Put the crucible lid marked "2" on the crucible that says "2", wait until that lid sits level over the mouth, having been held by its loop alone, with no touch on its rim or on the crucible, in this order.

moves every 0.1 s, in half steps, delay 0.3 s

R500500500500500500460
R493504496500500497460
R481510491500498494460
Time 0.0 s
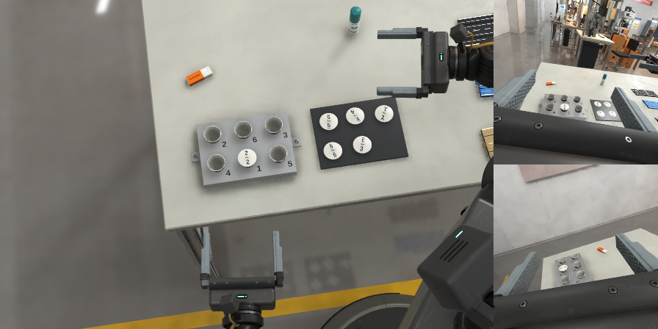C570 R542835420400507507507499600110e658853381 L477825334498507600600504502110e456857216

R464522484501496490463
R446534479501494484500
R433546472500494479500
R423554469500492476500
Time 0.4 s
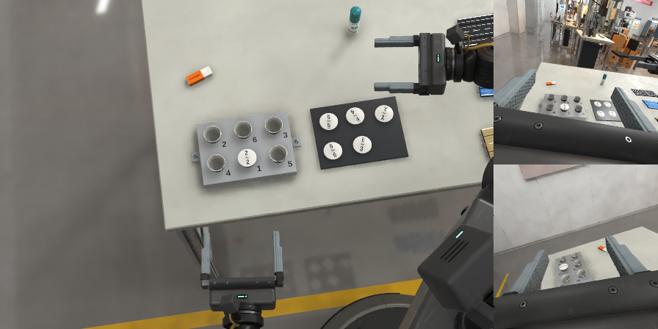C570 R540836419401509506506499600076e658853382 L477825334498507600600504502110e456857216

R422562465501492474500
R423564466501492474500
R423566466500492473500
R425568467500492473500
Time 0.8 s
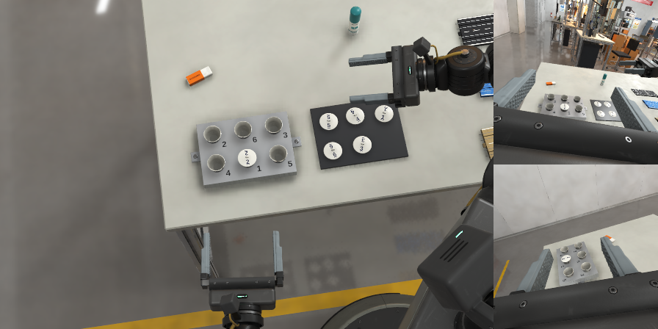C570 R527845414402522501501498600068e651852393 L477825334498507600600504502110e456857216

R425570467500492473500
R427572467500492473500
R429572468500490473500
R429574471500490473500
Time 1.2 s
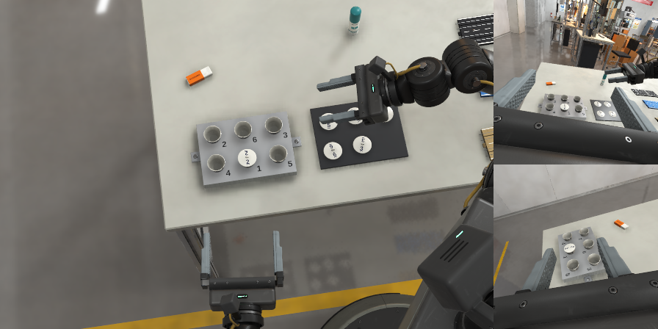C570 R513857407408538497496498600061e637852406 L477825334498507600600504502110e456857216

R432572474501492474500
R438566476500492476500
R451556480500494482500
R461546487499496486500
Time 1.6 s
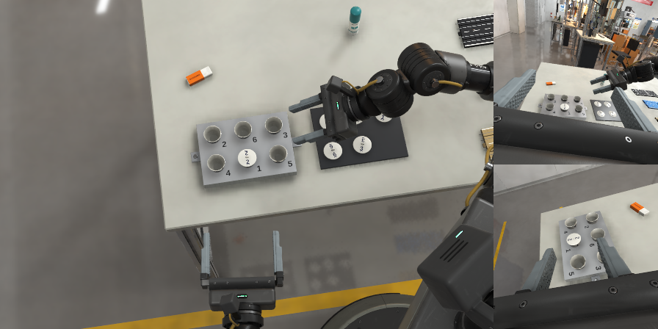C570 R499871401416553492489499599061e618855414 L477825334498507600600504502110e456857216

R471536490500498492500
R480524495
R490516496
R496506499
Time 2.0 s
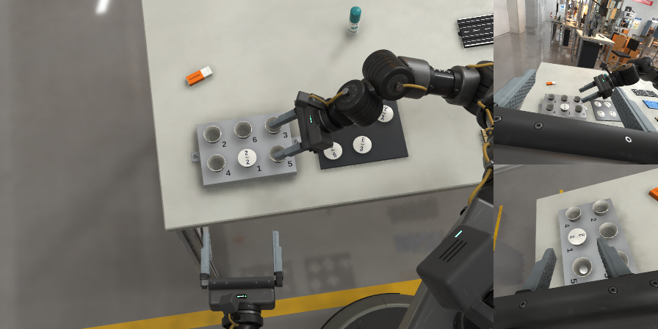C570 R490881398423562489486500599061e602859415 L477826334498507600600504502110e456857216

hold
hold
hold
R489508498500500500460
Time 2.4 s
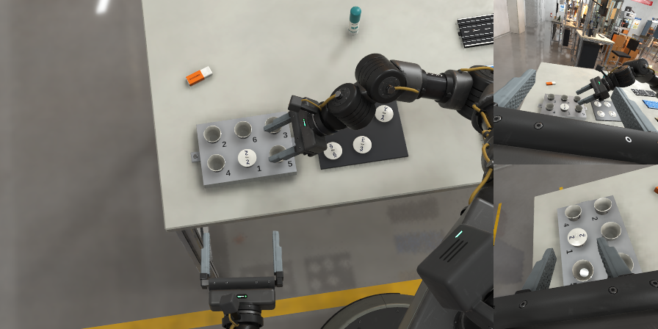C570 R488884397423563489486500599061e599861413 L477826334498507600600504502110e456857216

R476520497500500500460
R463530494500500500460e466528475
R456536495501502499462
R457536494
R461532495
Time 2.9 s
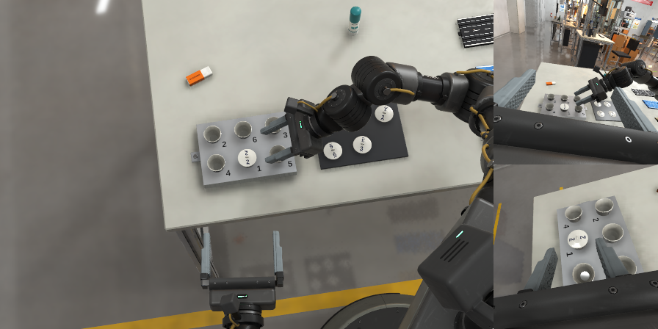C570 R485886397423563489485500599049e597862412 L477825334498507600600504502110e456857216

R469526496
R476520497
R481516497
R489510498
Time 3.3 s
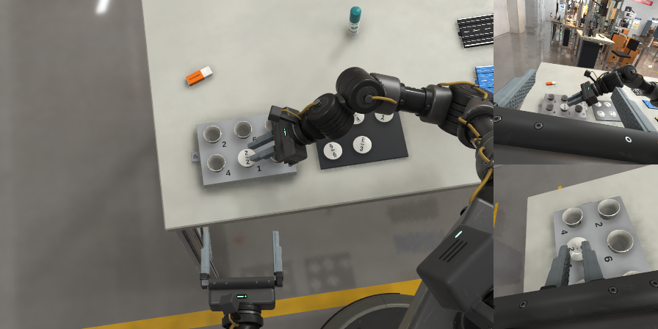C570 R477893396424564490486500599019e590867408 L477826334498507600600504502110e456857216

hold
hold
hold
R500500500499500501497
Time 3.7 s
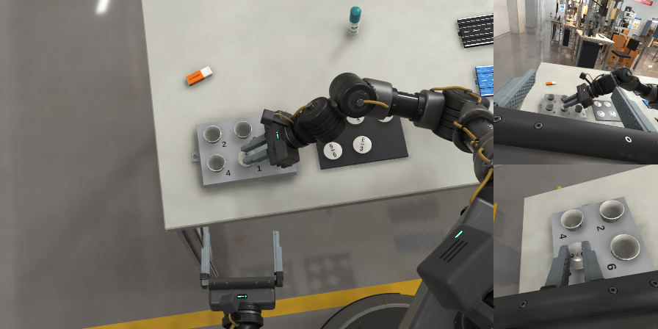C570 R474896395424564490486500599019e587869405 L477826334498507600600504502110e456857216

hold
hold
R500498500500500500497
hold
R500498500500500500497
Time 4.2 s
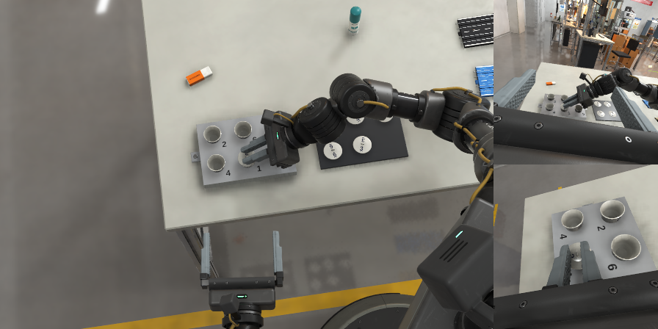C570 R474896395423563489486500599016e588869405 L477826334498507600600504502110e456857216

R500500500
R500500500500500500497
hold
R500500500500500500497
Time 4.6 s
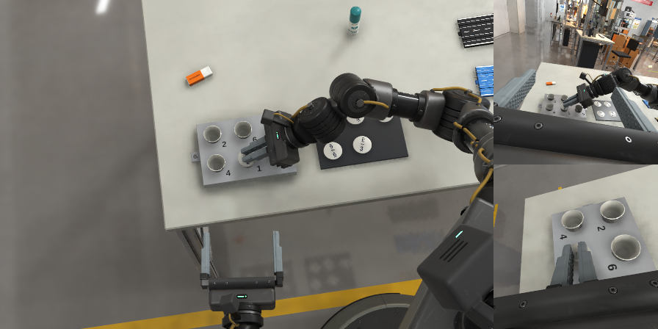C570 R474895395423563489486500599009e587869405 L477826334498507600600504502110e456857216

hold
hold
R500498500500500500507
R500494500
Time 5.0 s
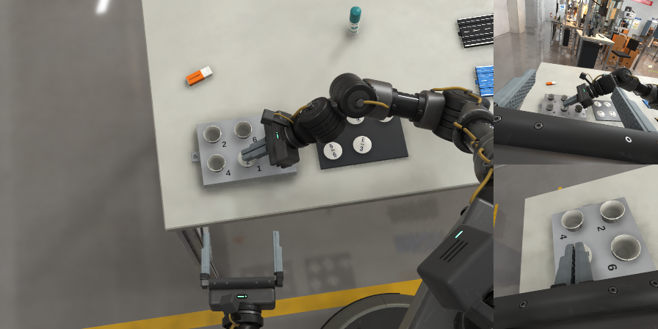C570 R474895395423563489486500599002e587869405 L477825334498507600600504502110e456857216

R499486501
R493476505
R485470511
R474476520
R465486527
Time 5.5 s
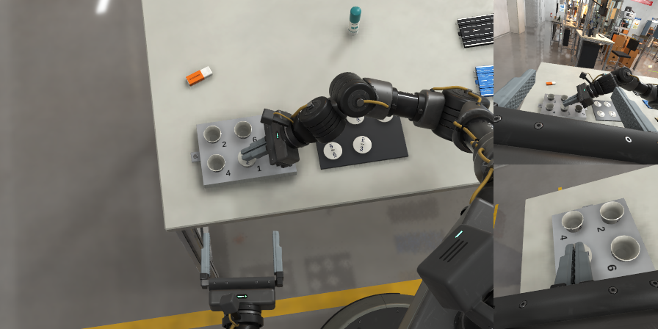C570 R474895396423563489486500599002e587869406 L477826334498507600600504502110e456857216

R463494529
R467496524
R478498518
R485498514
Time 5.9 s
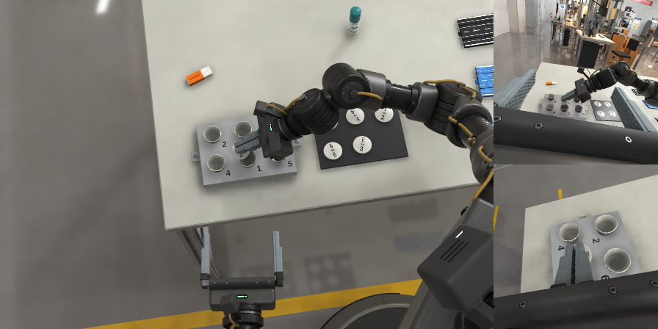C570 R470890399423563489486500599002e582866408 L477825334498507600600504502110e456857216

hold
hold
hold
R492500506
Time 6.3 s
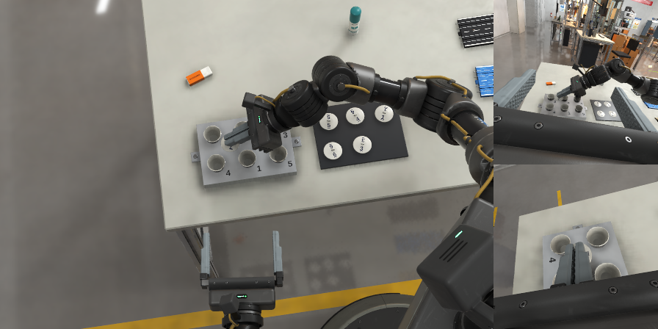C570 R465890403423563489486500599002e577864409 L477826334498507600600504502110e456857216

R480502514e480500495
R467504524
R461508529
R462510530
